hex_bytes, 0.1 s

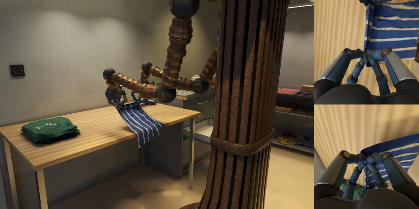R -142 355 1677, -25 94 24, -1 25 -97, 11, tips 0 -16 174, 12 1 172, -1 15 173, -14 -3 173. L -272 357 1542, 8 83 56, 100 -9 -1, 2, tips 0 13 175, 9 -1 172, -2 -8 172, -10 5 174. Base. Camera 1319, 0 22 98, 100 0 0

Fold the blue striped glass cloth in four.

8047FF7FD800800800FFF800800800800800800800800800800800800800800800800800800FFF8008008008008008008008008008008008008F98077FF
